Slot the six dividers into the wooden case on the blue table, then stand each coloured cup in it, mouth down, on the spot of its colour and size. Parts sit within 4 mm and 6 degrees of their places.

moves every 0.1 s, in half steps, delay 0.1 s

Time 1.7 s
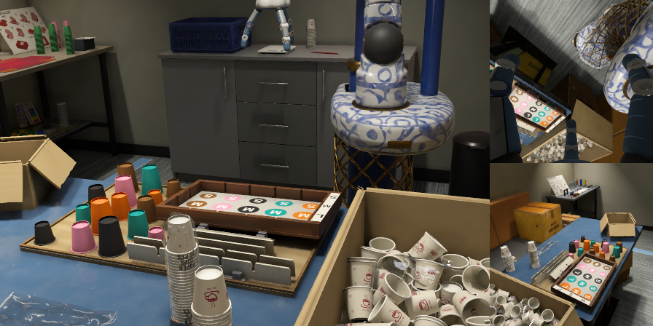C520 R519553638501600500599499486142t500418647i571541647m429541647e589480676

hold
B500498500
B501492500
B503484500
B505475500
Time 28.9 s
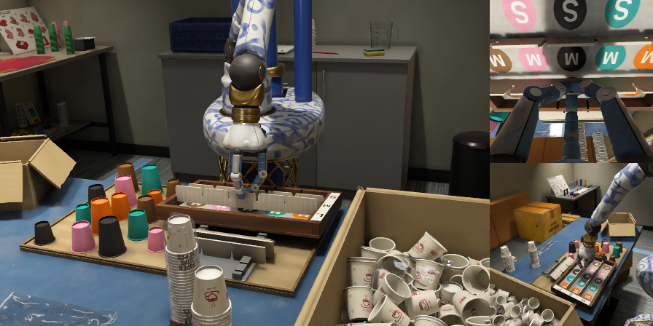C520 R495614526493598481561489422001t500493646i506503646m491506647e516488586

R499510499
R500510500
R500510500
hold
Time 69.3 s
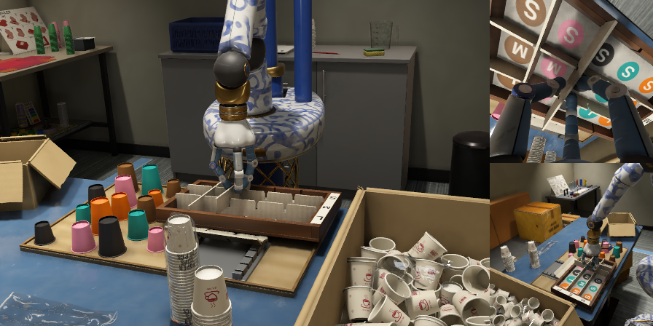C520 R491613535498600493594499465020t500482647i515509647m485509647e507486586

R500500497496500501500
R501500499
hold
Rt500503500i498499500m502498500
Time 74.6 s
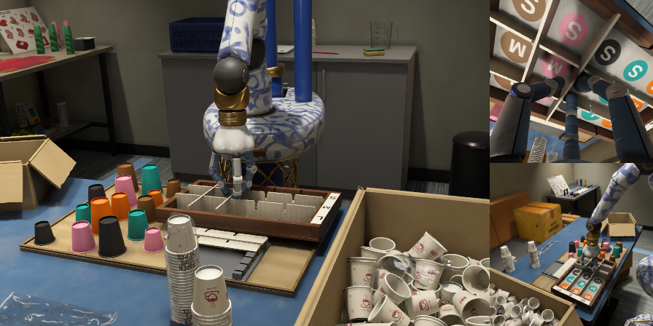C520 R490615533499600493593499464025t500479646i517510646m483510646e507488584

R487470449517518498500t500484500i515509500m485509500
R482488437521524496500
R478500430521528496500i506503500m494503500
R478506430521528496500
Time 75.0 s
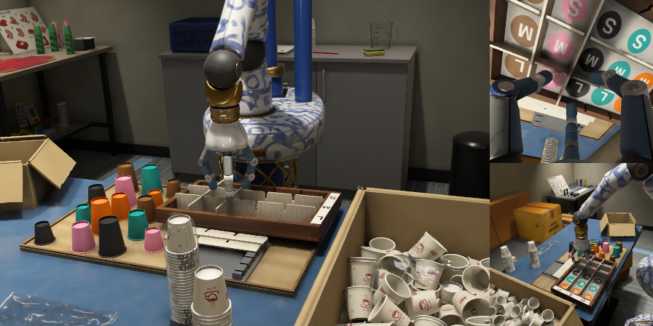C520 R487610523500600505587502451061t500461646i533519646m467519647e508492579

R480510431521528496500e490582428
R480512431523528495500e482592429
R480516431523528495500
R479520434520526495500
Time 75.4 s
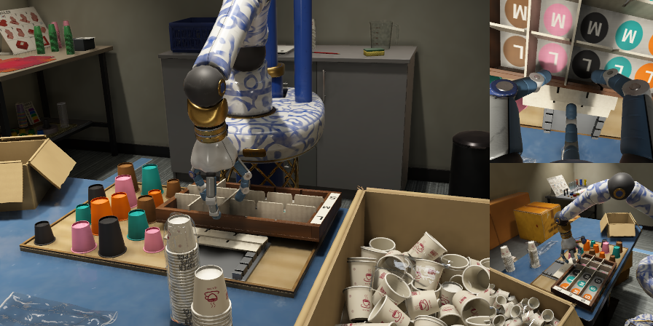C520 R483612508506597522575510435063t500460646i534520646m466520647e506509563

R482526440519524496500
R486530450514520498500
R491530467509512497500
R495526483
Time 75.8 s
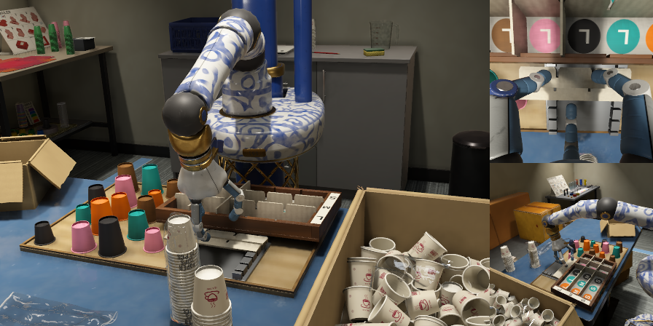C520 R480617497512594533564518426063t500460646i534520646m466520647e496533552

R497514494499502499500
hold
hold
hold
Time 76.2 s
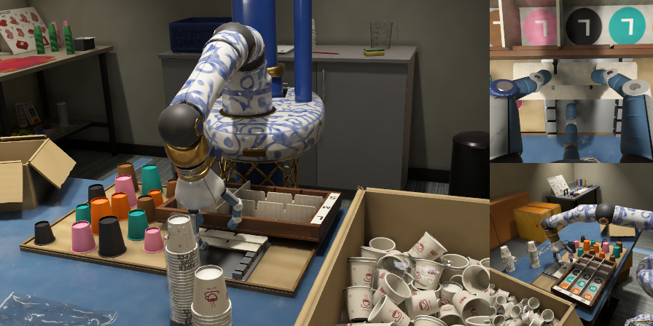C520 R479620496513593533564518425063t500460646i534520646m466520647e493540551

hold
hold
R501506501
R504512502500498500500
R503514503
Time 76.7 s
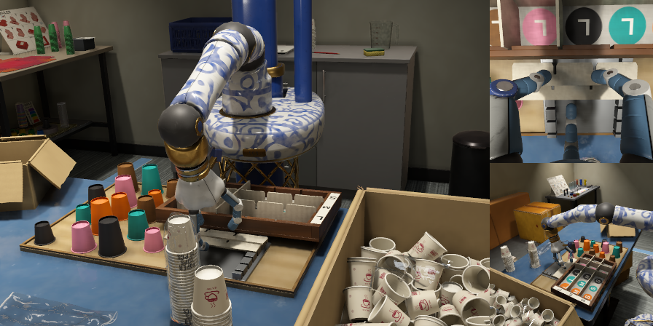C520 R480621496513593533564518425063t500460646i534520646m466520647e493540551

R503512503
R501508504
R501504504
R500502503
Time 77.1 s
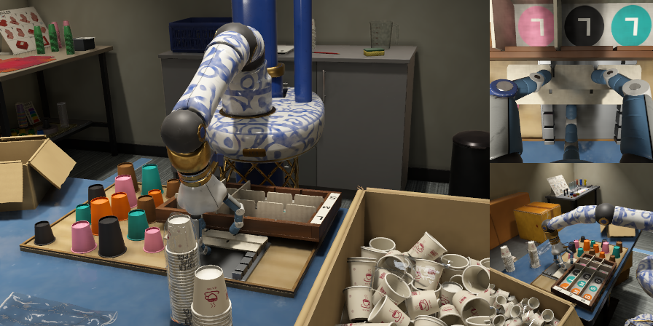C520 R480623497513593533564518426063t500460646i534520646m466520646e494540550

R500502503
hold
R501500504
R501498504
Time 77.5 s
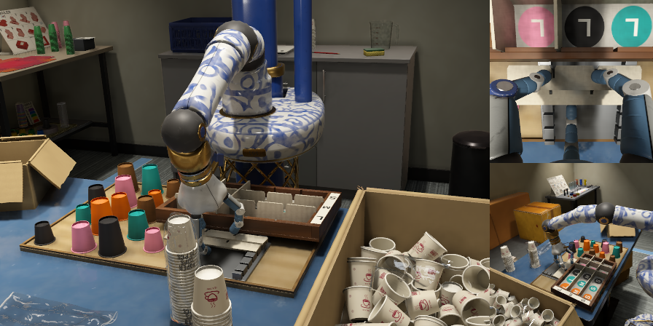C520 R480623497513594533564518425063t500460646i534520646m465520646e494539551

R500496503
R499494501
R500492500
R501490501503500500500
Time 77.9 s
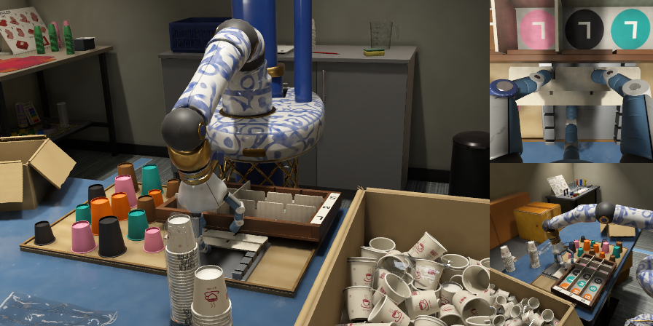C520 R480622498513593533564518425063t500460646i534520646m465520646e494538551

R500488503
R501486504503500500500
R501486504503500497500
R501488504503500497500
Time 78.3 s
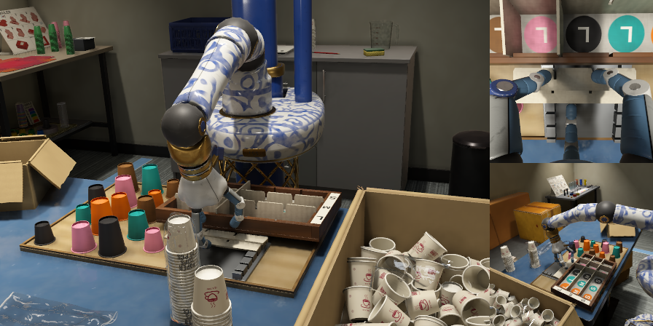C520 R481619498513593535564519426063t500460646i534520646m466520646e494538551

R500492506504500499500
R504494507504500499500
R503496506504500499500
hold
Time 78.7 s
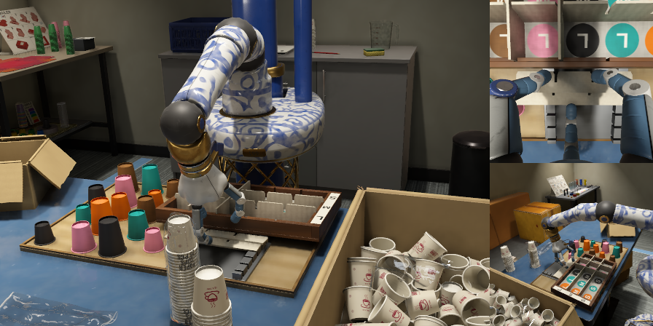C520 R481618499514592538565520426063t500460646i534520646m466520646e494538551

hold
hold
R503502503
R503504506
R501504504
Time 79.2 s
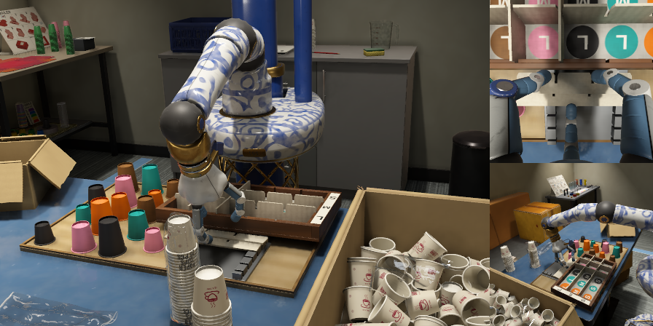C520 R481618500514591538565521427063t500460646i534520646m466520646e494538551

R500504500500502500500
hold
R500502497
R500502494499500501500
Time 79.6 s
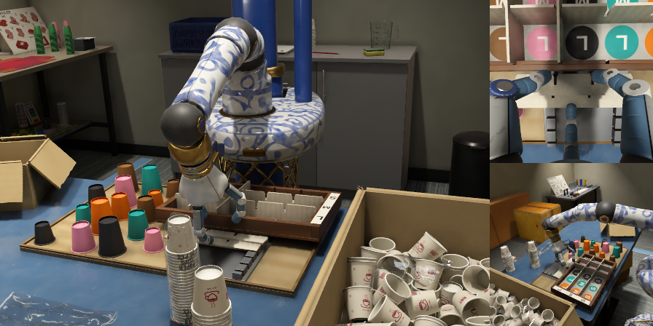C520 R481619500514591538564520426063t500461646i534520646m466519646e494538551

R499502493
R499500493m498502501
R499500496499500499500m497502501
R500498497497500500500m497502501
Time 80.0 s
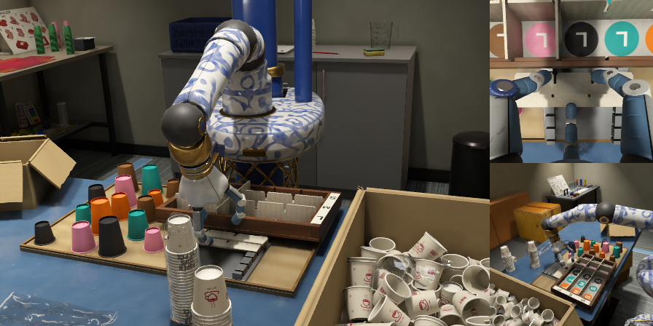C520 R481619499514592537564520426062t500461646i534520646m467519646e494539551

R500498497
R497498494499500501500m497502501
R496500493499500501500
R495502491496500501500
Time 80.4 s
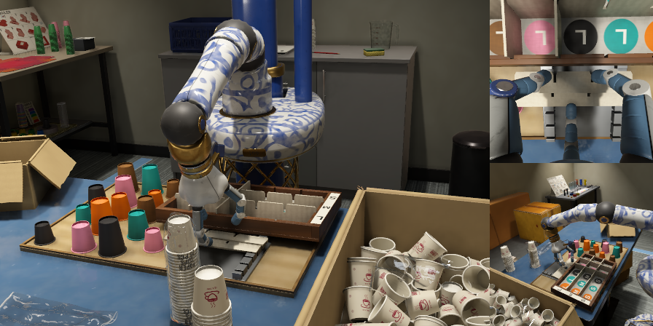C520 R481618498514592536564519425063t500461646i534520646m465520647e493539551

R496506490
R496510493m500500499
R497514494m501499499
R499516499499500501500
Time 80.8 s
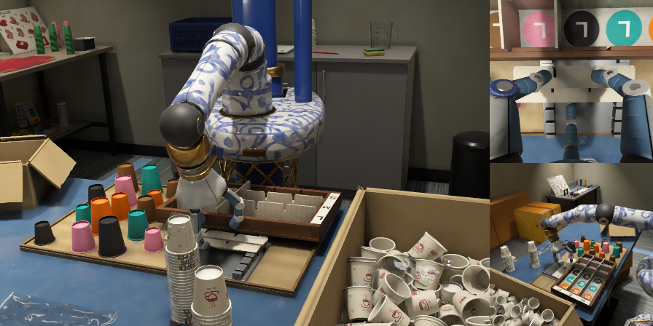C520 R480620496513593534564519425064t500461646i534520646m464521647e493541550

R500516500
R501510501m501500500
R501506504
R501502504
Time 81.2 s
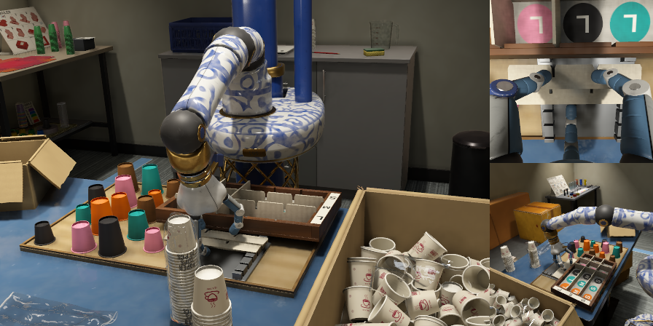C520 R480623496513593534564518425063t500461646i534520646m465520646e493542550

R503502506
R503502506
hold
R501502504
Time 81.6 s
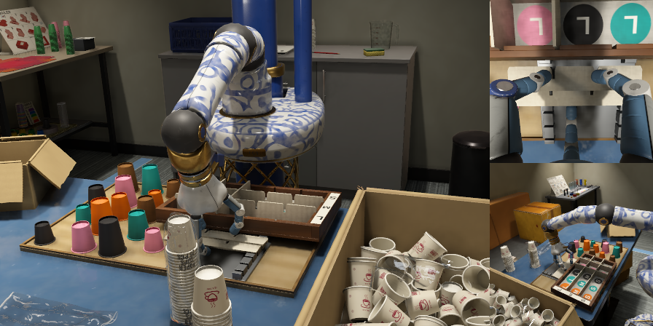C520 R480623496512594533564518425064t500461646i534520646m465520646e494540550

hold
hold
Rm501499501
hold
R503502503501498499500
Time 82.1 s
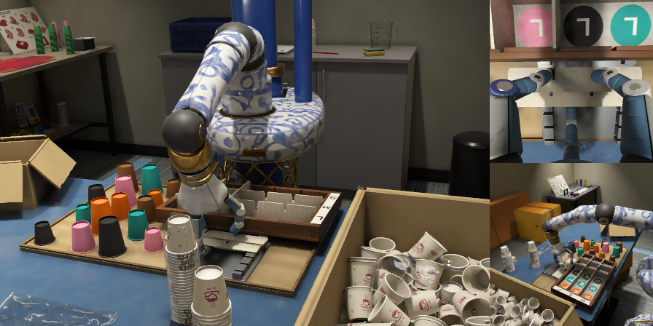C520 R480623497512594533564518425063t500461646i534520646m465520646e494540551

R503500503
R504498504m502499500
hold
R500494503
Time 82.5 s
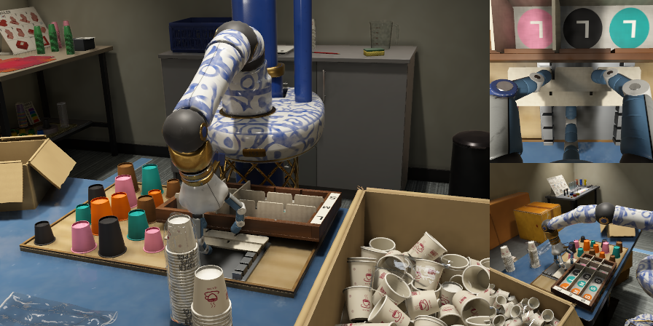C520 R481623497513593534564518426063t500461646i534520646m466519647e494539551

R500492503m500501500
R500490503
R501490504
R501490504
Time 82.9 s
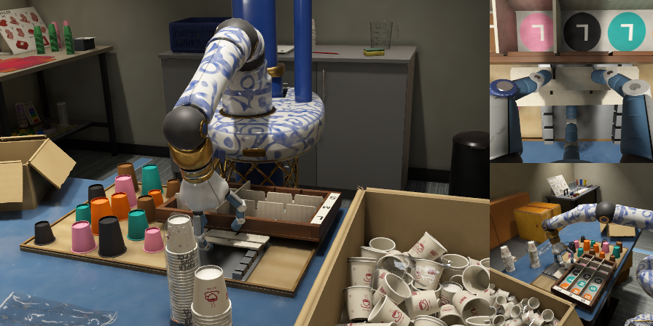C520 R481621498513593534564518426063t500461646i534520646m466520647e494538551

R501490504
R501492504503500500500
R501492504504502499500
R501492504504502499500
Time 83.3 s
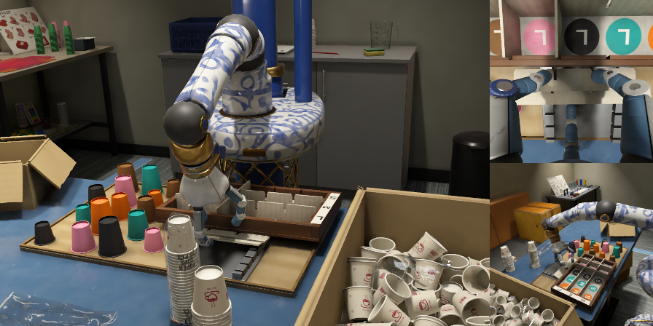C520 R481619499513593535564519426063t500461646i534520646m466520647e495536551

R503492506504500499500
R503492506504500499500
R503494506503500497500
R500498503503500497500
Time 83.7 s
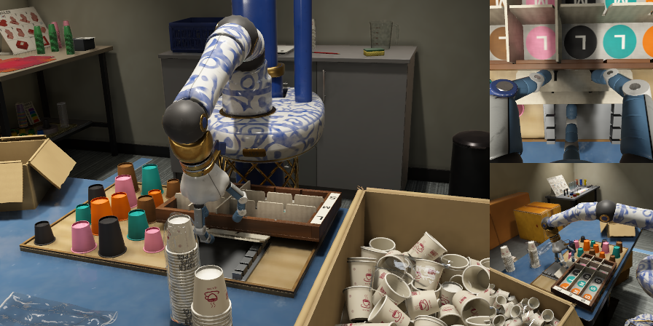C520 R482618500514592537564520426063t500461646i534520646m466520647e494537551

hold
hold
R501498501
hold
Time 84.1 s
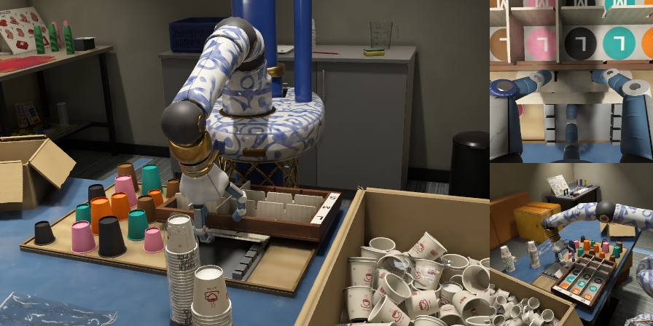C520 R482618500515591538564521426063t500461646i534520646m466520647e494538551

hold
R500498500
R500496503499498501500
R501492504
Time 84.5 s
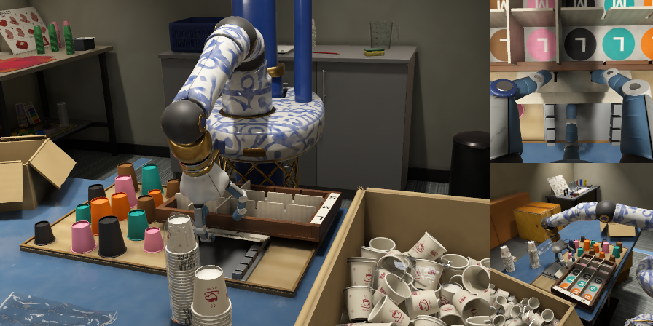C520 R482617500514591538565520426063t500461646i534520646m466520647e494536551

R501492507500500500500
R501490507
R503490509
R504490510503500500500
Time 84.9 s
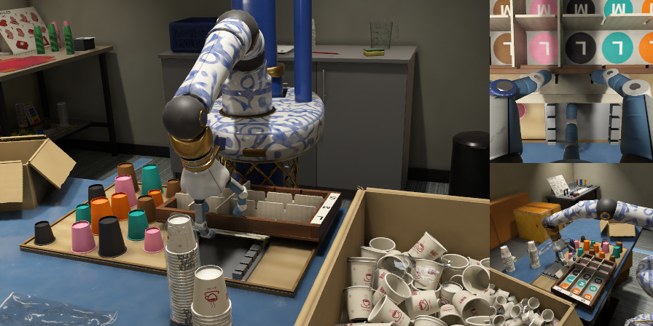C520 R482616501514591538565520426063t500461646i534520646m466520647e495534552

R504492510
R504492510
R504492510
R504494510
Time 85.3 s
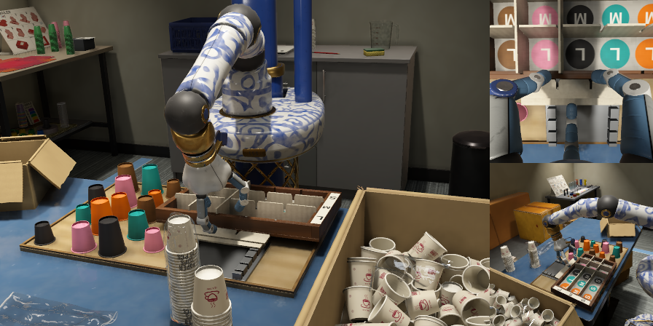C520 R483614504514591539565521427063t500461646i534520646m466520647e496531553

R503496509501500499500
R501498507e510496502
R501500504
R503504503
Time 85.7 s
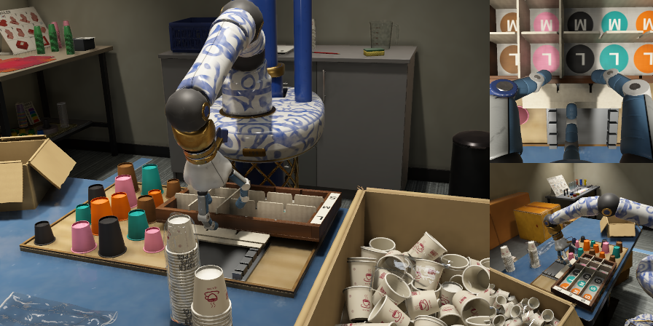C520 R484613505515591539565521427063t500461646i534520646m466520647e498529553

hold
R501504501
R501504501
hold
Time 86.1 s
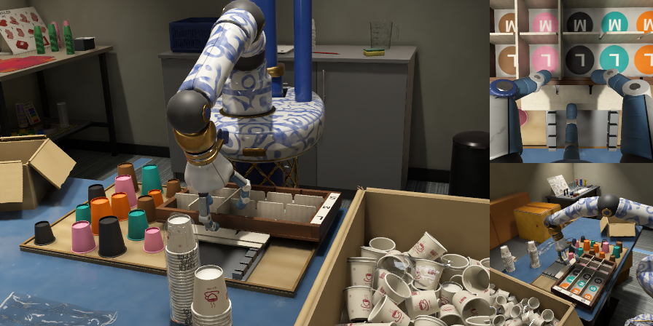C520 R484614506515591540565521427063t500461646i534520646m466520647e498529553

hold
hold
R503500503t500494500i505503500m495503499
R504500507t500489500i510506500m490505499
R507500510t500488500i510506500m489506500
